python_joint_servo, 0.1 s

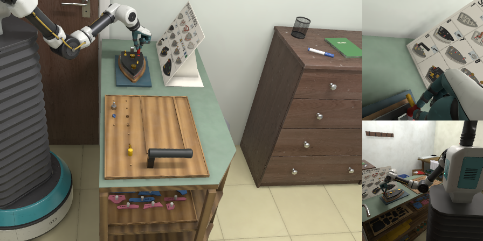R joints 30 6 82 1 -74 6, 596 -281 93, 0 0 -100, 99 -12 0, 0, tips 15 37 125, 16 56 126, 6 44 75, -10 40 66, -22 39 60. Torso joints 406. Base. Camera -718 -1360 979, 68 40 -61, 59 -80 13
arm.servo_j([0.517, 0.097, 1.428, 0.026, -1.291, 0.102])
arm.gripper.move(0.000)
arm.move_thumb(0.015, 0.037, 0.125)
arm.move_index(0.016, 0.056, 0.126)
arm.move_middle(0.006, 0.044, 0.075)
arm.move_ring(-0.010, 0.040, 0.066)
arm.move_little(-0.022, 0.039, 0.060)
torso.move(0.406)
base.move(0.000, 0.000, 0.000)

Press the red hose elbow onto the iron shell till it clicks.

arm.servo_j([0.514, 0.094, 1.417, 0.019, -1.287, 0.110])
arm.move_thumb(0.014, 0.038, 0.125)
arm.move_index(0.016, 0.057, 0.126)
arm.move_middle(0.006, 0.044, 0.074)
arm.move_little(-0.021, 0.039, 0.060)
